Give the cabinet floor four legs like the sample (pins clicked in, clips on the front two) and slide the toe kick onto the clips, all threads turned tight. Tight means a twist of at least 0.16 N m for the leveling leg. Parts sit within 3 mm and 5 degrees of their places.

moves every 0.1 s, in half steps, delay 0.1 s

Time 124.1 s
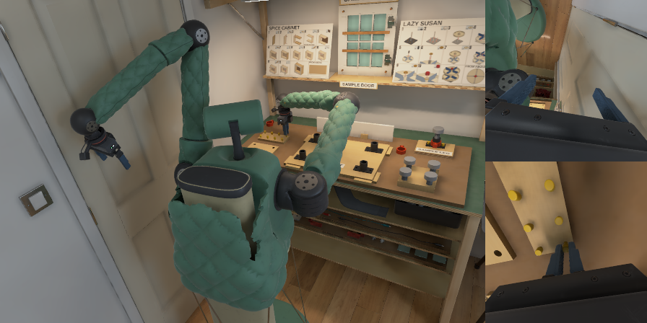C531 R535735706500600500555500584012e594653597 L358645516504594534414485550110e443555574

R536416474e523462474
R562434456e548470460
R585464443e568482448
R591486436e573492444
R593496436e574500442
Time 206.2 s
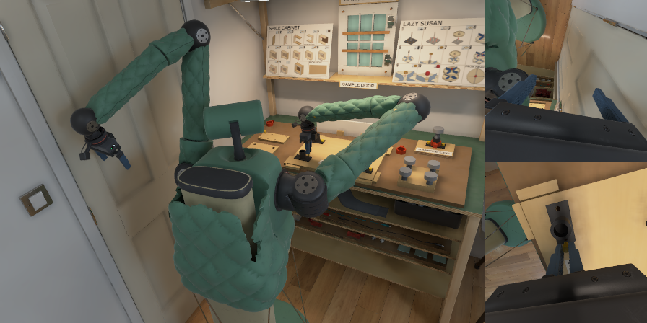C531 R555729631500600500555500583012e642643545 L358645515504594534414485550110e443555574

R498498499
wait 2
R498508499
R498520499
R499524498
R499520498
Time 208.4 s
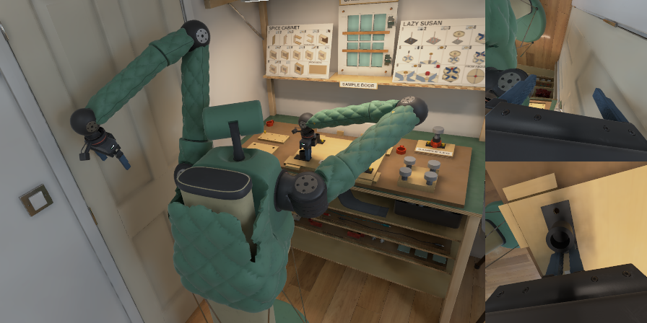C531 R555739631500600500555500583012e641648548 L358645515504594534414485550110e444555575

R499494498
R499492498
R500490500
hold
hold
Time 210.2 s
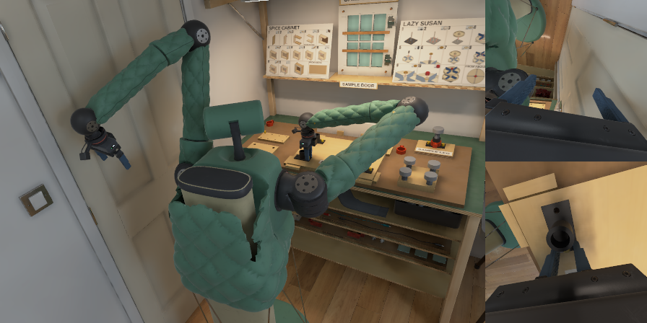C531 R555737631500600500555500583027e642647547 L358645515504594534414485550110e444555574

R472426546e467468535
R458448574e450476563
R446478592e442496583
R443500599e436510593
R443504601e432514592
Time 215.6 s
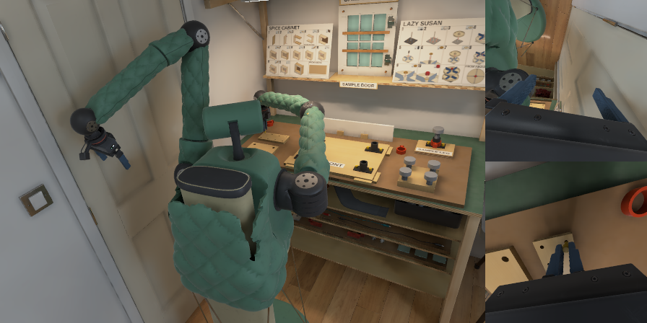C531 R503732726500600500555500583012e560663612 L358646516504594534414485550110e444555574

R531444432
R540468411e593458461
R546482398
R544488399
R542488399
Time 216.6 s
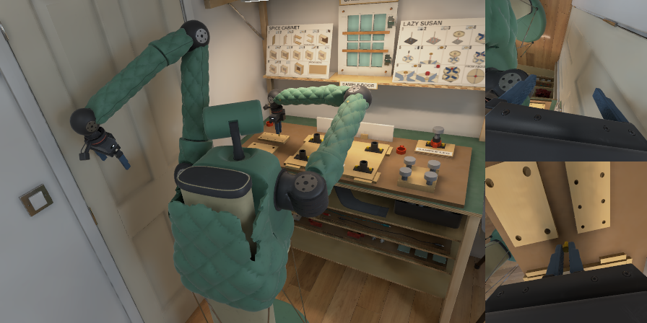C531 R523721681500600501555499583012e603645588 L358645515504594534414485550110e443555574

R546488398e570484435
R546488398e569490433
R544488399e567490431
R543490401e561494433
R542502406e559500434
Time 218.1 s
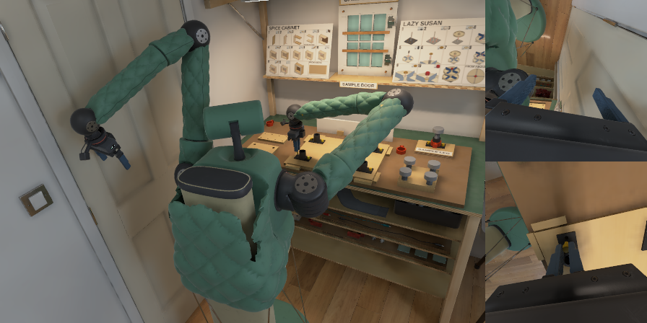C531 R541729640500600500555500583012e632643559 L358645515504594534414485550110e443555574

hold
hold
hold
R496498501
hold
hold
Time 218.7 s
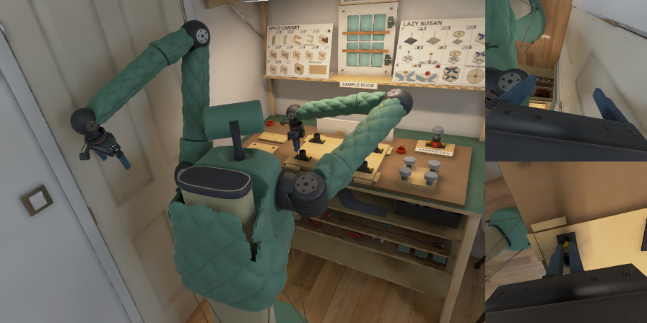C531 R541729640500600500555500583012e632643559 L358645515504594534414485550110e444555574

hold
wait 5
R498510499
R496520499
R498524499
R498520499
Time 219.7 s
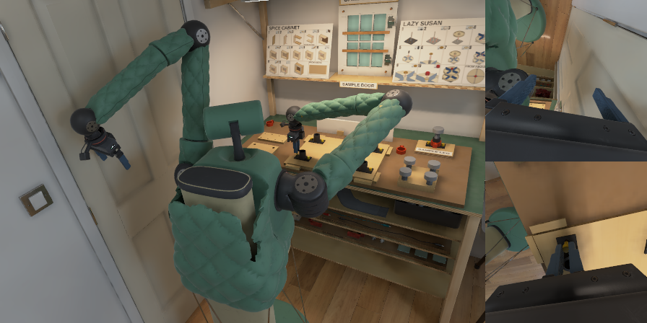C531 R541732641500600500555500583012e632644560 L358645515504594534414485550110e443555574

R499516496
R499514496
hold
hold
R499502498
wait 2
R499510498
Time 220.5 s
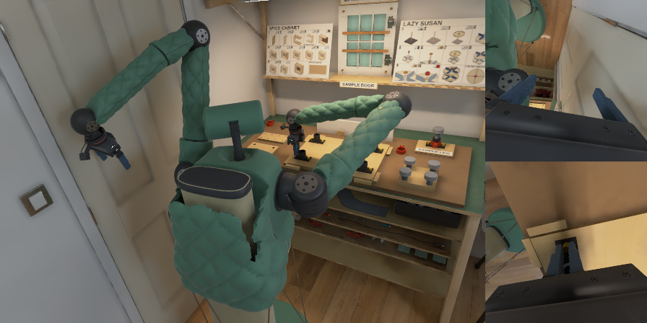C531 R541735640500600500555500583011e632646561 L358645515504594534414485550110e444555574

R499516498
R499520498
R499522498
R499528498e499514509
R499530498
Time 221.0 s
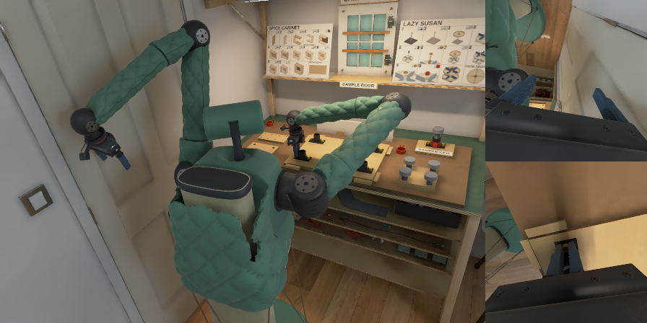C531 R541737640500600500555500583011e632647562 L358645515504594534414485550110e444555574

R498524499
R498522499
R498510499
R499498498
R499494498
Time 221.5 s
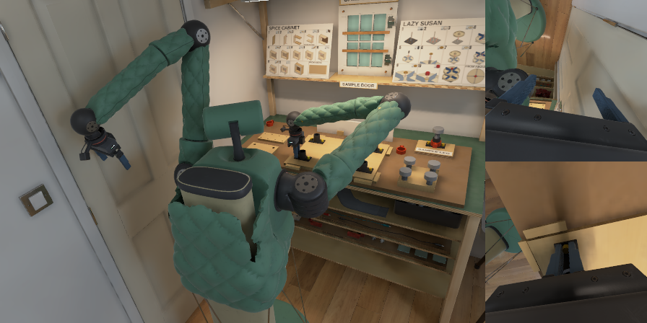C531 R541738641500600500555500583012e632647562 L358645516504594534414485550110e444555575

R498490499
hold
R498490499
hold
hold
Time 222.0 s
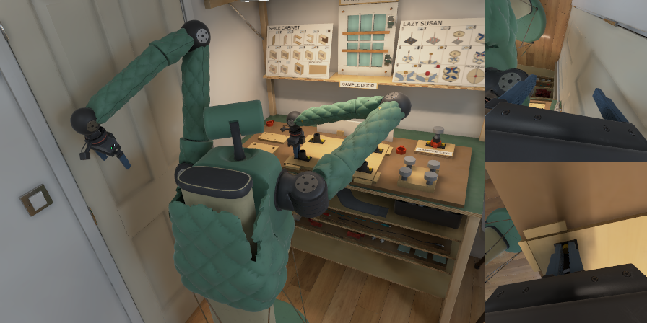C531 R541738641500600500555500583012e632647562 L358645516504594534414485550110e443555574

R499496498
hold
hold
hold
R499498498
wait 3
R499498498500500500515
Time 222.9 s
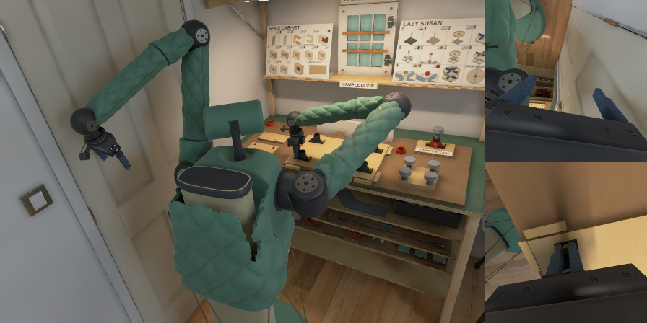C531 R541738641500600500555500583012e632647562 L358645515504594534414485550110e443555574

hold
hold
hold
R499496498500500500536
R498478499500498500500
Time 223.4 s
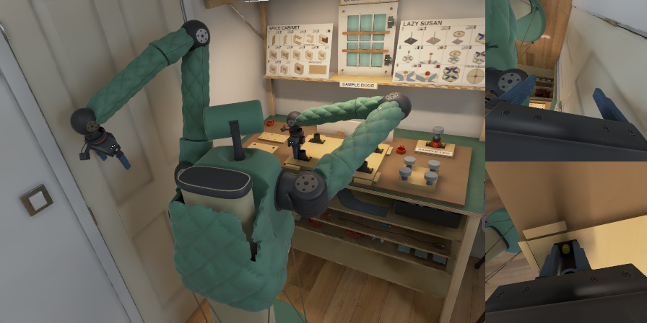C531 R541738641500600500555500583037e632648562 L358645515504594534414485550110e443555574

R498450499500492500500
R494428514500484500500
R490422541500474500500
R482442570500466500500e464490540
R478472592500464500500e450506561
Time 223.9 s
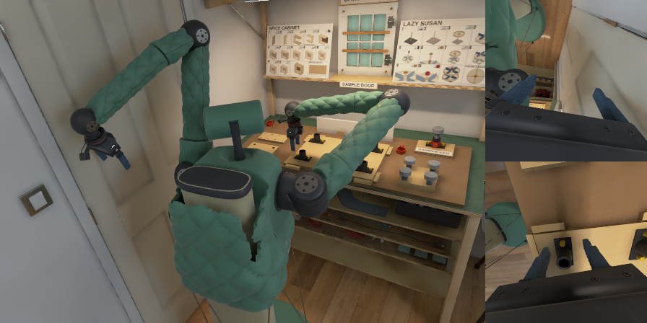C531 R539725646500600500543500590063e630643562 L358645515504594534414485550110e443555574

R475496602500464500500e444522571
R473506604502464499500
R475504604502464499500
R473504604502464499500
R475504604502466499500
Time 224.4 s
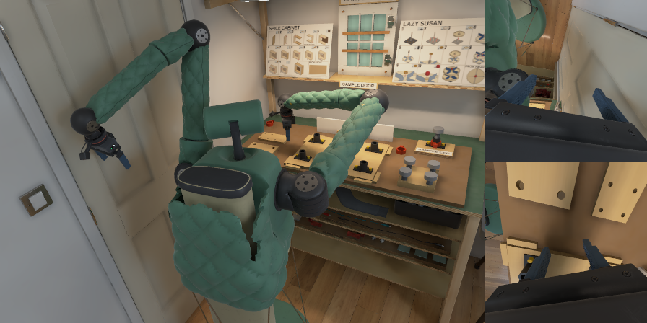C531 R533724673500600499512501599063e617647578 L358645516504594534414485550110e443555574

R475506604502464499500
R477504603502464499500e422534566
R475504604502464501500e416536566
R478504605502464499500e409540564
R477506603502466499500e402542561
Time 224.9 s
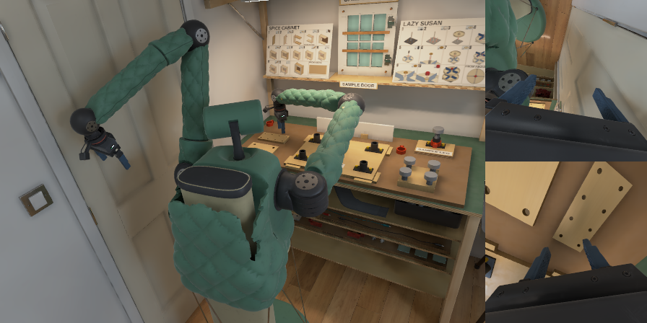C531 R526726704500600499476501597063e594657598 L358646516504594534414485550110e443555574

R477504603502466499500
R477502603504464499500
R479504601504464499500
R479502594504468499500
R483504581502474499500
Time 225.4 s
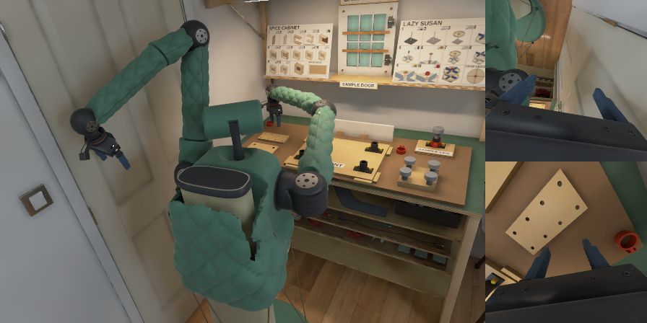C531 R520728730500600499448500585063e564667612 L358645516504594534414485550110e443555574

R486502565502478499500
R490500549502482499500
R495498531502488499500
R499498509502494499500
hold
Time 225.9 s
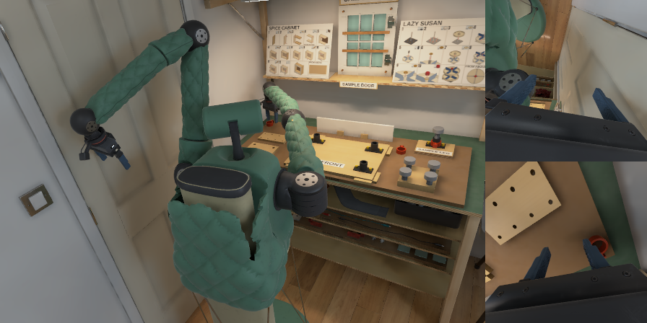C531 R517729743499600499437500577063e536674617 L358645516504594534414485550110e444555574

R507494489
hold
hold
hold
R502498485
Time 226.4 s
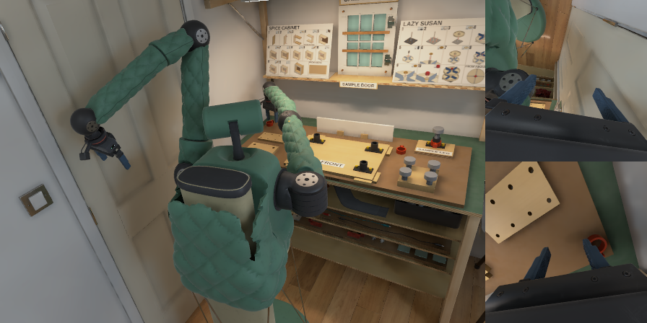C531 R517729744499600500436500577063e531675617 L358645516504594534414485550110e444555574

R511498482 B501501502
R525496478502502499500 B502501505
R534496475500504500500 B504502509
R542496473500506500500 B505503512
R546498471500506500500 B506504514
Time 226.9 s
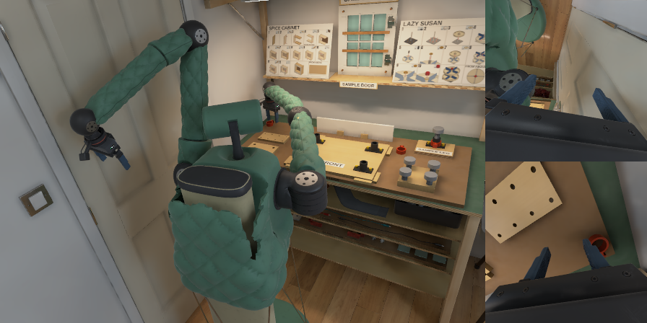C531 R518729743500600500436500577063e544672618 L358645515503594534414485548110e443555574

R557496468500506500500 B507504516
R562496464500506500500 B507505518
R570496462501508502500 B508505519
R574496461501508502500 B508505520
R574496461500508500500 B509505521
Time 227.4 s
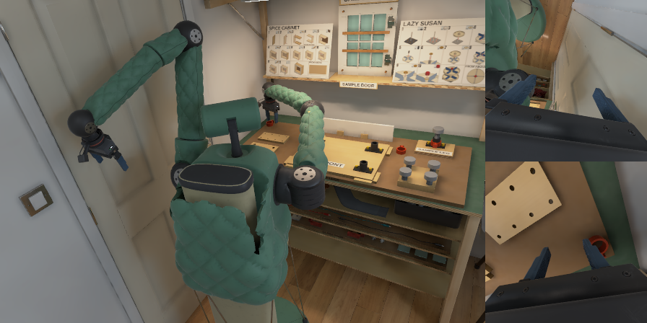C531 R518729742500600501436500577063e560668623 L356645512501594535411485543110e437555577

R574496461498508501500 B509506522
R572496461498508501500 B509506521
R570498464500508500500e563492479 B508506520
R564496464500508500500e558494478 B508505519
R559492467501508502500e551498482 B507504517
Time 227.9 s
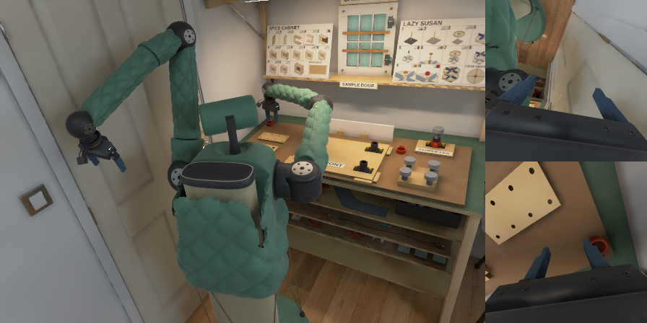C531 R517729743500600500436500577063e572665628 L354645510499594534408485536110e430555580

R552496472 B506504515
R545498478500504500500 B505503513
R532498482 B504502510
R523496487500504500500 B503502507
R514496490
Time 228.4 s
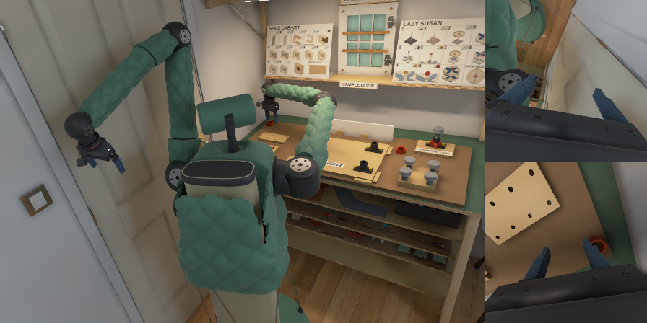C531 R516729743500600500436500577063e578663632 L353645507497594534406485531110e425555581

hold
hold
R501496498
hold
hold
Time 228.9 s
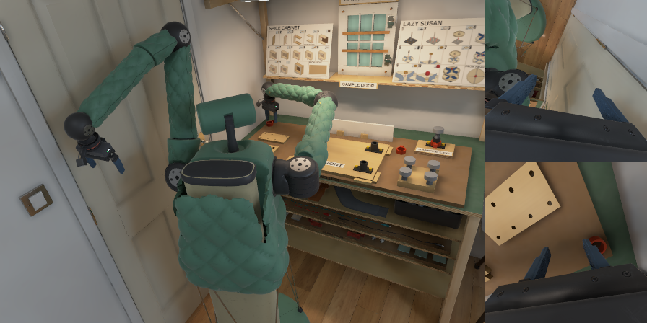C531 R516729743500600501436499577063e579663632 L353645507497594534406485531110e425555581

R497504518500492500500
R495512539500484500500
R490520557500478500500
R491522566500476500500
R490520562500478500500
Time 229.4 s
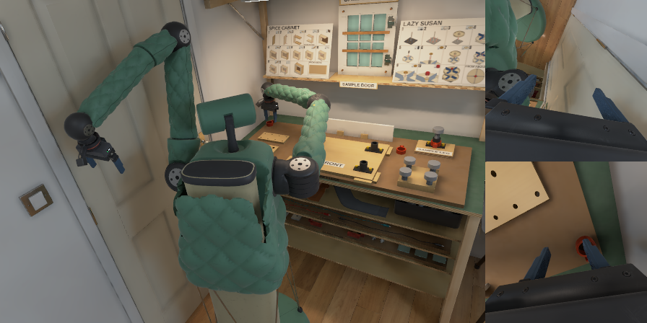C531 R515733754499600500426500567063e566669638 L353645507497594534406485531110e425555581

R492516549502482499500
R495506533502486499500
R499502517502490499500
R502500506
hold
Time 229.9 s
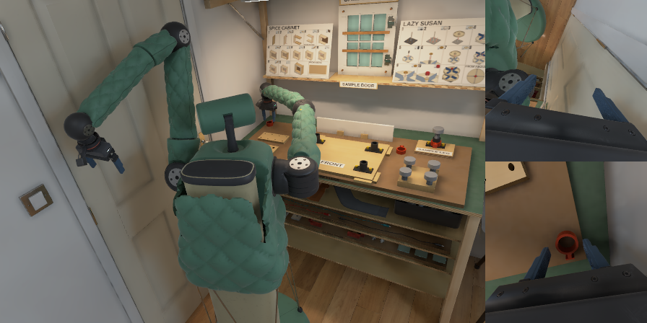C531 R514736762500600500419500559063e553673641 L353645507497594534406485531110e425555581

hold
hold
hold
hold
hold
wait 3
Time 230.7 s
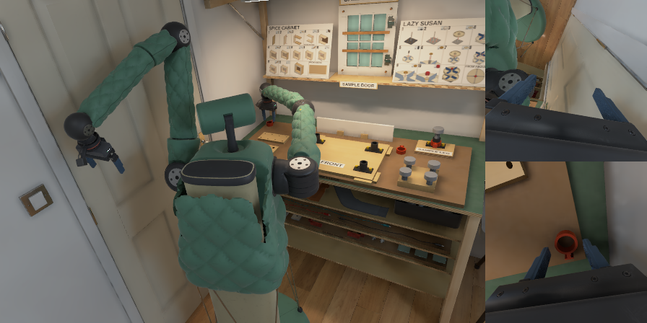C531 R513736763500600500419500559063e552673642 L353645507497594534406485531110e425555581

R503496495
hold
hold
hold
R501508496
R501520496
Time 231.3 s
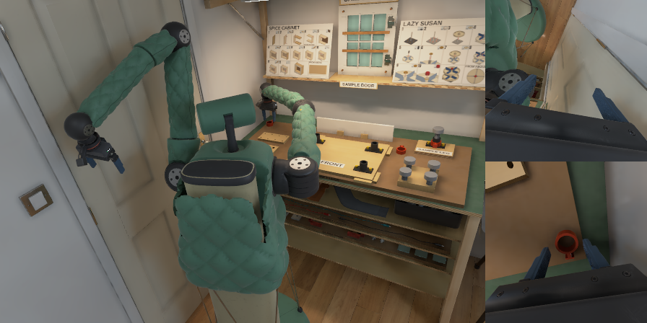C531 R514737763500600500419500559063e553674642 L353645507497594534406485531110e425555581

R501524496
R501516496
R503506495
hold
hold
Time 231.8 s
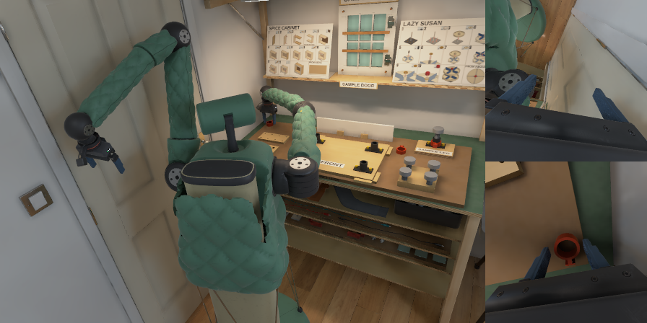C531 R514741762500600500419500559063e553676642 L353645507497594534406485531110e425555581

R501496498500500500460
R501496498500500500460
R501498496500500500460
R501498496500500500490
R501498496500500500490
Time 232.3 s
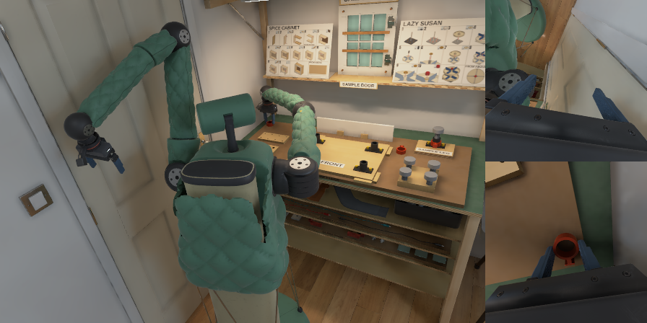C531 R514741763500600500419500559046e553676642 L353645507497594534406485531110e425555581

R501498496500500500490
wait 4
R501476496500508500500
R502454493500516500500
R505438484500526500500
R508440472500534500500
